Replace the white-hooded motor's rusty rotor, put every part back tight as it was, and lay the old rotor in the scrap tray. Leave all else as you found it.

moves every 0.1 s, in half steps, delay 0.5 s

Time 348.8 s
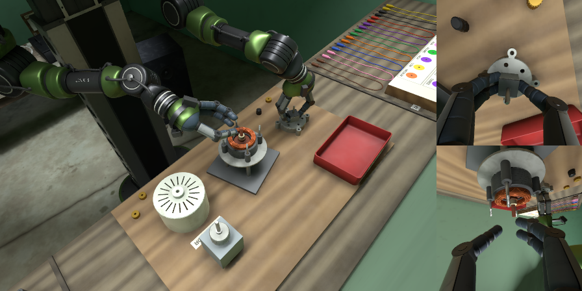C548 R497616366588548507492500600022t500480646i512519647m488519646e362581394 L544650406497600499597504522024t500520644i512479647m488479646e465582460

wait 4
Lt500477491i500522491m500521492
hold
hold
R498512501 L498500501t500488496i500511496m500511496
R496528501 Lt500500499i500500501m500500501
R496538501 Lt500501500i500498500m500498500
R496542501 Lt500502500i500497500m500497500
R498538501 Lt500503500i500496499m500496499
R498530501 L498496501t500508500i500492500m500492500
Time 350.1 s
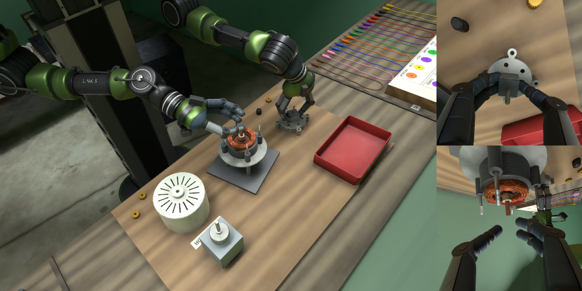C548 R500616368590542508491500600022t500480646i512519647m488519646e363582394 L544650406497600499597504522024t500520644i512479646m488479646e465582460

R498520501 L498478501t500509500
L498458501
L498446501t500503501m500498500
L498446501t500501501
R498498501 L498460501
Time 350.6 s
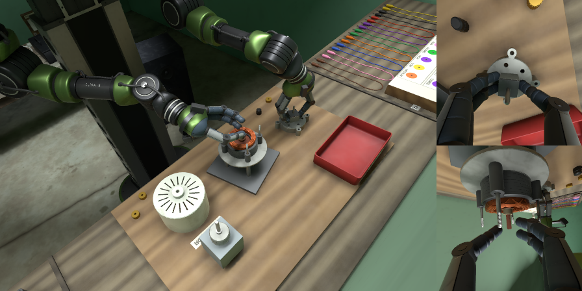C548 R500623368590542508491500600022t500480646i512519647m488519646e364582393 L544650406497600499597504522030t500523645i512476647m488476646e465582460

hold
hold
hold
hold
hold
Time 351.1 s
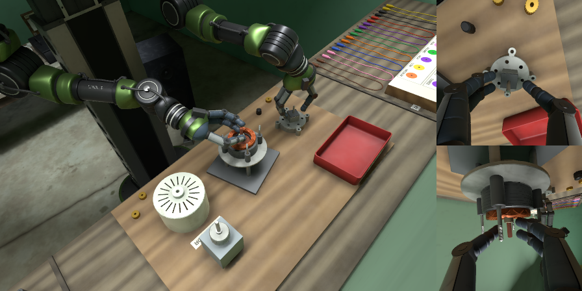C548 R500625368590542508491500600022t500480646i512519647m488519646e365582393 L544644406497600499597503522045t500532645i512469647m488469646e464582460

Lt500503501i500498501m500498501
Lt500513503i500487503m500487503
Lt500528503i500472503m500472503
Lt500534501i500464500m500463500
Lt500531497i500468497m500469497
Lt500519496i500481496m500481496
hold
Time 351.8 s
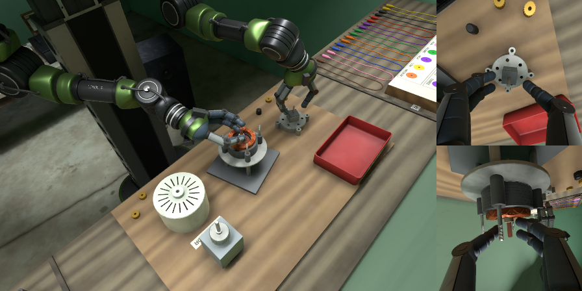C548 R500625368590542508491500600022t500480646i512519647m488519646e365582393 L544641406497600499597504522046t500532646i512469647m488469647e464582461

Lm500497499
hold
Rt500506500i500494500m500496501 Lt500492500i500508500m500509500
Lt500488500i500512500m500512500
Rt500506500m500495500 Lt500489500i500511500m500512500
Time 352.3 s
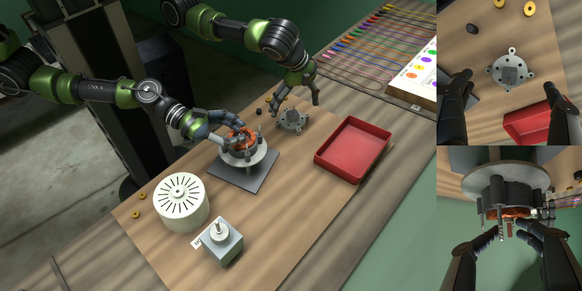C548 R500625368590542508491500600022t500480646i512519647m488519646e365582393 L544641406497600499597504522126t500572647i512429648m488429647e464582460

Rt500506500i500494500m500494500 Lt500489499i500510499m500511499
Rt500506500i500499500m500494500 Lt500489500i500511500m500511500
Rt500506500m500494500 Lt500489500i500511500m500512500
Rt500501499i500500499m500494499 Lt500488500i500512500m500513500
Rt500500499m500494499 Lt500489497i500511497m500512495
Rt500508496i500492497m500494497 Lt500489493i500511493m500512491
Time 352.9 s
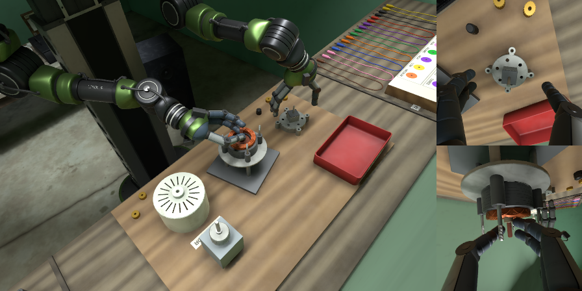C548 R500625368590542508491500600013t500485646i512514647m488515647e365582393 L544641406497600499597504522109t500564646i512437647m488438647e464582460

Rt500516493i500487495m500489495 Lt500487487i500513487m500513485
Rt500519492i500485495m500488494 Lt500487486i500512486m500511488
Rt500517492i500488496m500487494 Lt500489490i500511490m500510492
Lt500490495i500510495m500510497
Rt500518491i500488496m500485493 Lt500491499i500510499m500506500
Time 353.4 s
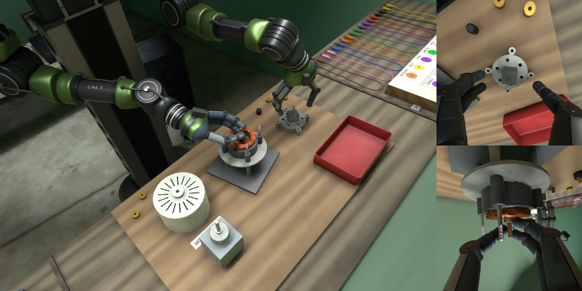C548 R500625368590542508491500600006t500488646i512514647m488510647e365582393 L544641406497600499597504522076t500547645i512453646m488456646e464582460

Rt500519490i500487495 Lt500495500i500505500m500505500
Lt500495500i500505500m500504500
R498500501499500498500m500484492 Lt500497498i500502499m500503499
Lt500498500i500502500m500502500
R498496501 Lt500495498i500503499m500503499
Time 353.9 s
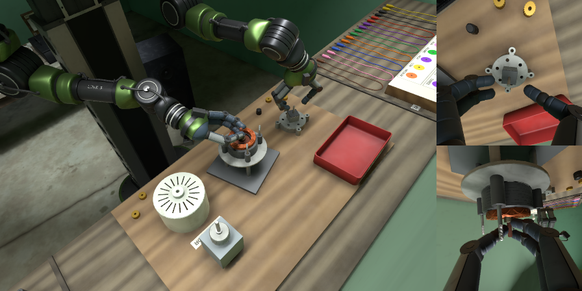C548 R500625368590543508491500600002t500491645i512511646m488509647e365582393 L544641406497600499597504522040t500529630i512472631m488473631e464582460

R498492501 Lt500501500i500500501m500500501
R500490500 Lt500500501i500500501
hold
hold
hold
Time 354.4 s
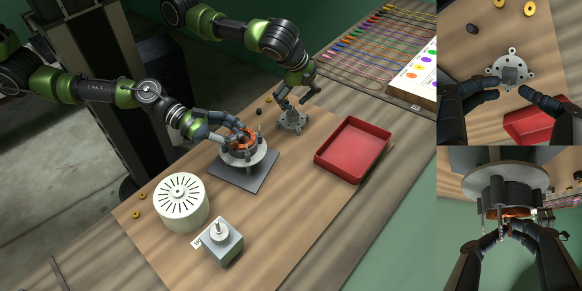C548 R500625368590542508491500600002t500491645i512510645m488509647e365582393 L544641406497600499597504522026t500522629i512479630m488479630e464582460

hold
R501492502t500527483i500480491m500474485 L505474509
Rt500538471i500470483m500464476 L515450516501502497500
R501490502t500538470i500469482m500464475 L527424526
R501488502i500468481m500463474 L534410532
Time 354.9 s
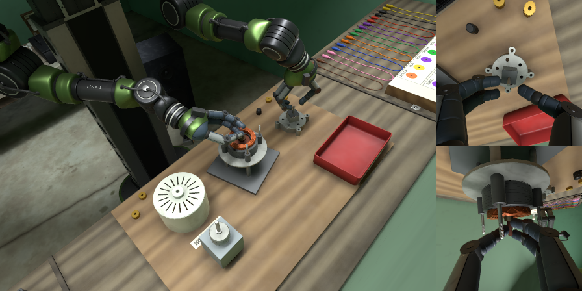C548 R500625368590543508491500600001t500492644i512510646m488509647e364582393 L544641406497600499597504522025t500521630i512479631m488479631e464582460

R501486502t500535473i500467481m500462473 L538402537501500497500
R501486502t500534473i500469481m500466478 L538402537500500496500
R501490502t500528476i500479486m500475483 L535414534502502495500
R499488509t500524480i500485491m500490495 L529430530
R498490511t500522482i500487492 L517454521
Rm500490494
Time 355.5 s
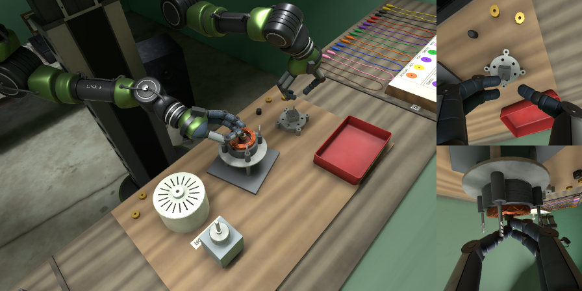C548 R500624368590543508491500600000t500497642i512509645m488509646e364582393 L547631409498600499598502521025t500521630i512479631m488479631e465582461

Rt500520485i500489493m500491494
Rt500518487i500489494m500491495
hold
Rt500514490i500492496m500493497
R497496499t500510493i500495498m500496499 L497492499t500502500i500499500m500499500
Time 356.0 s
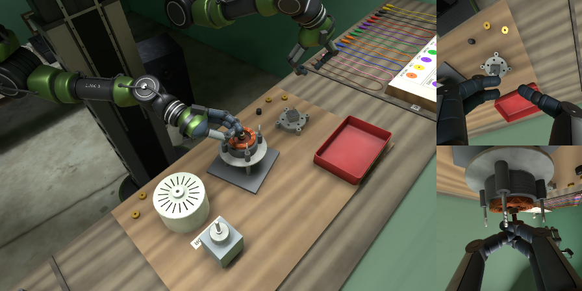C548 R500622367590542507492500600000t500506637i512494638m488489637e364582393 L554616415500600500598500521025t500521630i512479631m488479631e468581460

R498488501t500505497i500499500m500499501 L496474501
R498478501t500501500i500502503m500503503 L496462501
R498472501t500496503i500506505m500506505 L498466501
R498468501t500491505i500510506m500510507
R497468499t500490504m500510506
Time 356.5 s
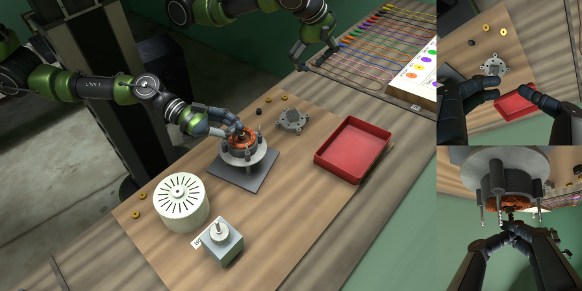C548 R500622369590542508491500600000t500508637i512494639m488490638e364582394 L554615415500600500598500521025t500521630i512479631m488479631e468581459

R497472499t500489504i500510506m500510506
R498480501i500511506
R498488501i500511506
Ri500512506m500511506
Rt500490503i500513506
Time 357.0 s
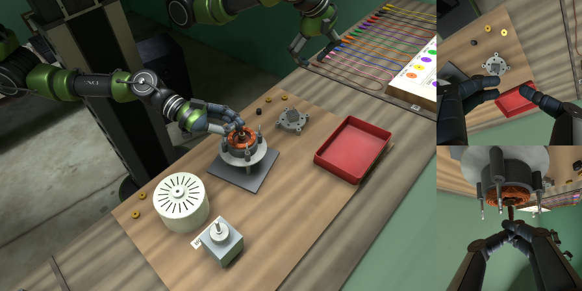C548 R500618368590542508491500600000t500506639i512497642m488493642e364582394 L554610415500600500598500521028t500523630i512478631m488478631e469581459

Rm500512506
hold
Rt500491502
Rm500512505
hold
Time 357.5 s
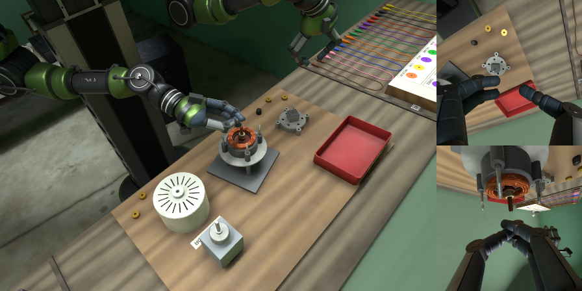C548 R500614368590542508491500600000t500503640i512495642m488492643e363581394 L554610415500600500598500520028t500523630i512478631m488478631e469581458

Rm500512506
Rt500489503i500517507m500516507
Rt500481503i500523507m500523507
Rt500476503i500528507m500528507
Rt500475504i500529508m500530508
Ri500529510
Rt500477506i500529511
Ri500515504
Rt500496501i500504500m500506501
Rt500500501i500500499
Rt500502502m500500499
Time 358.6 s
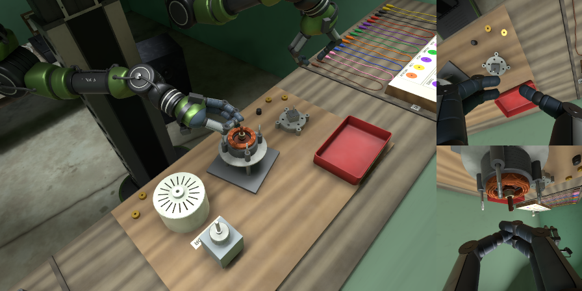C548 R500614368590542508491500600000t500499636i512493638m488491638e363581394 L554610415500600500598500520028t500523630i512478631m488478631e469581458

Ri500499499
Rt500502502
Rt500502501m500500499
Ri500499500m500499499
Rt500501501
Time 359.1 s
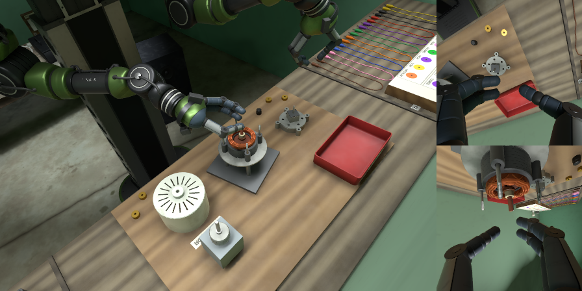C548 R500614368590542508491500600026t500477642i512520648m488519649e363581394 L554610415500600500598500520028t500523630i512478631m488478631e469581458

R496502501t500501501
R497508503501500502500
R497520503
R497532503t500501500i500499499
R498542501
R498546501
R498542501
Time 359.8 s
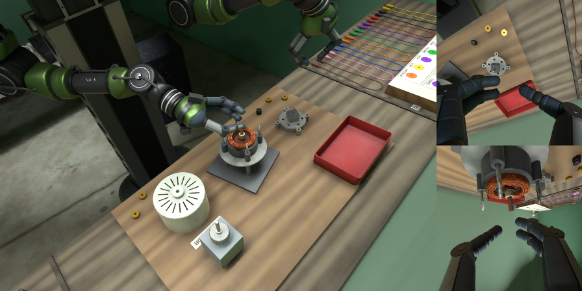C548 R500615368590542508491500600022t500480645i512519647m488518647e363581394 L554610415500600500598500520028t500523630i512478631m488478631e469581458

R496536501
R496524501
hold
hold
hold
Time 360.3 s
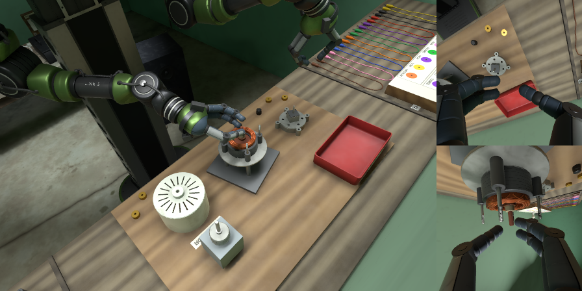C548 R500622368590543508491500600020t500481645i512517646m488518647e364582393 L554610415500600500598500520028t500523630i512478631m488478631e469581458

R498500501
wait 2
Rt500502500i500497500m500495499
Rt500504500i500496500m500494499
Ri500496500
Rt500504500i500501500m500498500
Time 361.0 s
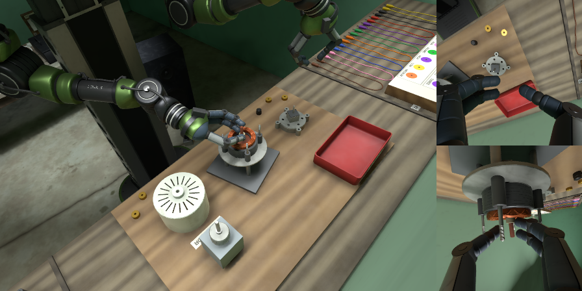C548 R500626369590543508491500600020t500481645i512517646m488518647e365582393 L554610415500600500598500520028t500523630i512478631m488478631e469581458

Rt500504500i500501500m500501500
Rt500504500
Rt500504500
Rt500504500
Rt500504500
Rt500504500
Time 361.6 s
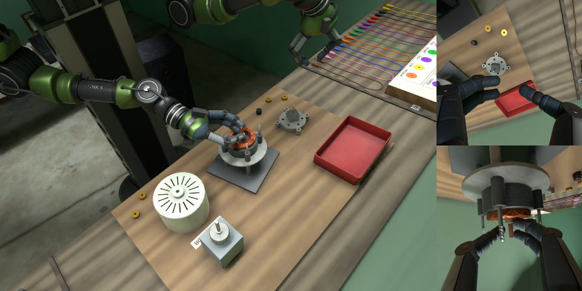C548 R500626369590543508491500600012t500485645i512516647m488514647e365582393 L554610415500600500598500520028t500523630i512478631m488478631e469581458

Rt500504500
Rt500502499i500497499m500497499
Rt500508495i500492497m500492497
Rt500514492i500487495m500487495
Rt500516491i500487495m500486494
R498494501
R498490501
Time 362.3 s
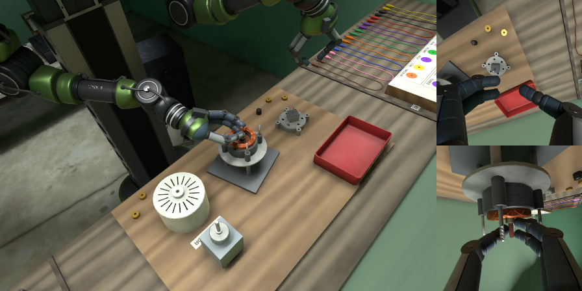C548 R500626368590543508491500600007t500492645i512516647m488515647e365582393 L554610415500600500598500520028t500523630i512478631m488478631e469581458

R501488502t500513493m500486494
Rt500510495m500489496
R503492501
hold
hold
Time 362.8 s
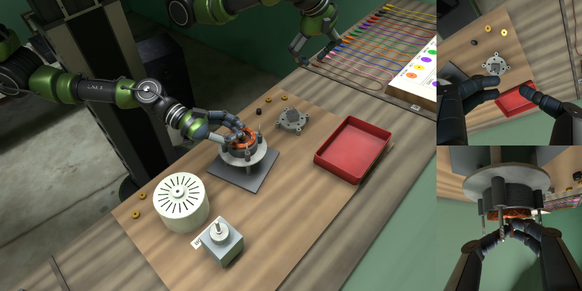C548 R500626368590543508491500600001t500495643i512512645m488513646e365582393 L554610415500600500598500520028t500523630i512478631m488478631e469581458

hold
R503494501t500514492i500491497m500487494
R503492501t500515491i500490496m500486494
R504490500
R505486502t500516490i500491496m500485493
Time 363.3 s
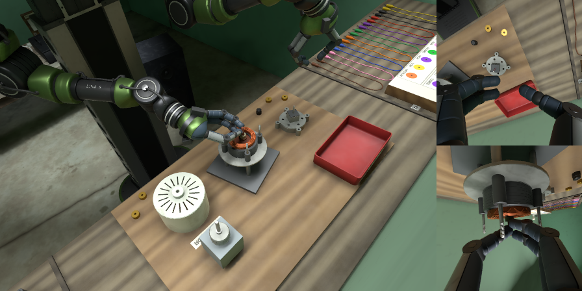C548 R499625368590543508491500600000t500497642i512508643m488511645e364582393 L554610415500600500598500520028t500523630i512478631m488478631e469581458

R503484503t500517490i500491496m500483493
R501484504t500518490m500484493
R501486504t500518489i500490495m500484493
R501488502m500484492
Rt500516490i500488495m500492496
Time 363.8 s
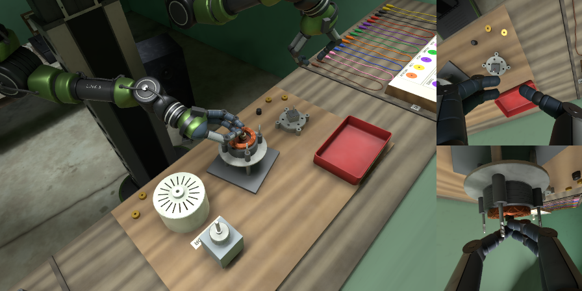C548 R499625368590543508491500600000t500498642i512505642m488511645e364582393 L554610415500600500598500520028t500523630i512478631m488478631e469581458

Rt500516489i500488494
Rt500490506i500503504m500505506
Ri500502504
Rt500490505
R501498504i500500503
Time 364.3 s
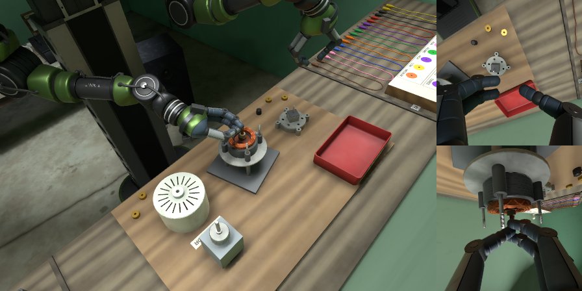C548 R500622368590543508491500600000t500502640i512505643m488500641e364582394 L554610415500600500598500520028t500523630i512478631m488478631e469581458

R503490503t500507497i500496499m500497499
R503480503t500523486i500484491m500485491
R503476503t500534472i500473482m500475482
Rt500530476i500476484m500478484
Ri500477485m500478485
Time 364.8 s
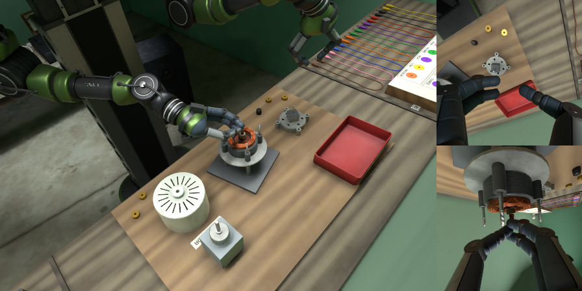C548 R499622368590543508491500600000t500497644i512504645m488499644e364582394 L554610415500600500598500520028t500523630i512478631m488478631e469581458

Rt500516488i500486492m500487492
Rt500516487i500487492m500487492
Rt500512492i500492496m500491496
Rt500504498i500498500m500498500
Rt500500501i500501502m500501502
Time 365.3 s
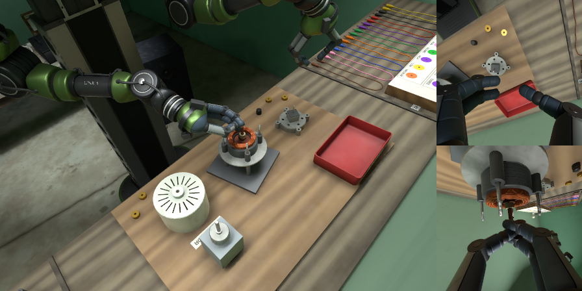C548 R500619369590543508491500600000t500510636i512495640m488491639e364582394 L554610415500600500598500521028t500523630i512478631m488478631e469581458

Rt500493503i500506504m500506504
Rt500489505i500508505m500509505
Rt500488505i500510505m500510505
Rm500510505
Ri500511505m500510505
Rt500489504
Ri500511506m500510505
hold
Rm500510506
Rt500490504
Rt500490503i500513506m500511506
Rt500490503
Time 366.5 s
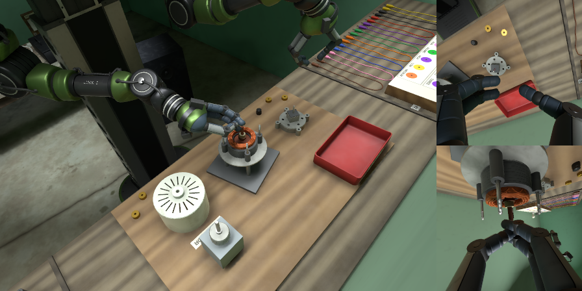C548 R500619369590543508491500600000t500505638i512495643m488493643e364582394 L554610415500600500598500520028t500523630i512478631m488478631e469581458

hold
Rt500491503
Rt500491502i500513506m500512505
Rt500489503i500515507m500514506
Rt500483503i500521507m500520506
Rt500477504i500527508m500527507
Rt500475504i500529509
Rt500476505i500529510m500530510
Rm500530511
Rt500477506
Ri500531511
Rt500477506
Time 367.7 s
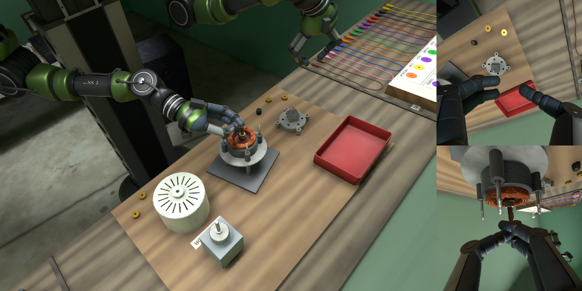C548 R500619369590543508491500600000t500501635i512492639m488490640e364582394 L554610415500600500598500520028t500523630i512478631m488478631e469581458

Rt500478505m500531512
hold
Rt500479505m500532512
hold
Ri500532513
hold
hold
hold
Rm500533513
hold
hold
Rt500480506
Ri500533513
hold
hold
hold
Rm500533513
hold
Rt500480507
hold
hold
hold
Rm500533513
hold
hold
Rt500481507
hold
hold
Rt500480507
Rt500479507
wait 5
R499500503
R500500506499500498500
R501498508t500478507
hold
hold
Rm500533512
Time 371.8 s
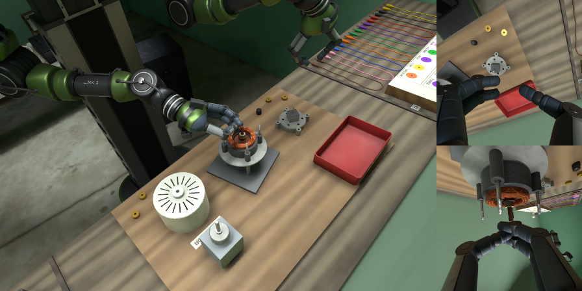C548 R500619369590543508491500600000t500497634i512491637m488490637e364582394 L554610415500600500598500520028t500523630i512478631m488478631e469581458

hold
Rt500479507
hold
Rt500478507
R498504501
R498514501
R498524501
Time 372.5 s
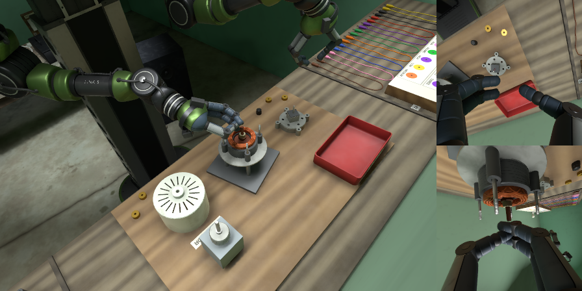C548 R500619369590542508491500600000t500497634i512491637m488491637e364582393 L554610415500600500598500520028t500523630i512478631m488478631e469581458

R496530501
R496530501
R496528501
R499522503
hold
Rt500477508
hold
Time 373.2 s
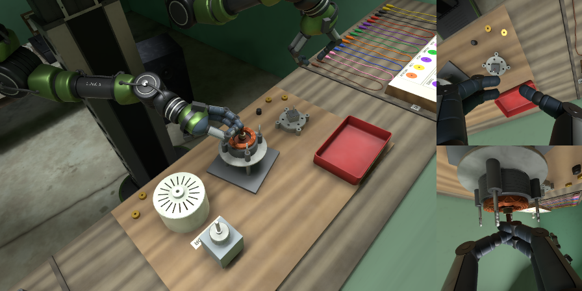C548 R500622369590542508491500600000t500497634i512491637m488491637e364582393 L554610415500600500598500520028t500523630i512478631m488478631e469581458

Rt500478507
hold
hold
hold
Rt500475509i500518512m500517512
Rt500481508i500517510m500517510
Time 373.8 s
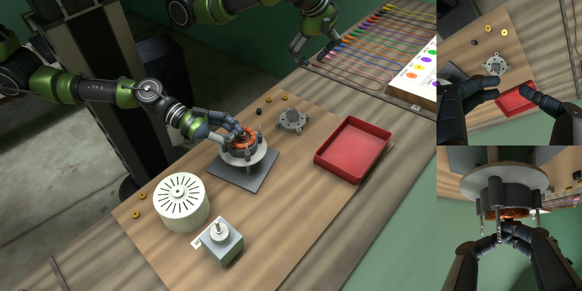C548 R500626369590542508491500600000t500497635i512490637m488490637e365582393 L554610415500600500598500520028t500523630i512478631m488478631e469581458

Rt500478510i500516511m500516511
Rt500485508i500516509m500516509
Ri500516508
Ri500513508m500513508
Rt500486507i500512507m500512507
Rt500487507i500511507m500511507
Rt500488507
R501498504t500489507i500510506m500510506
R499492503
R495484504t500490506i500508505m500508505
R495472504
R497462503
R497456503
R499456503
Rt500492505i500510504m500510504
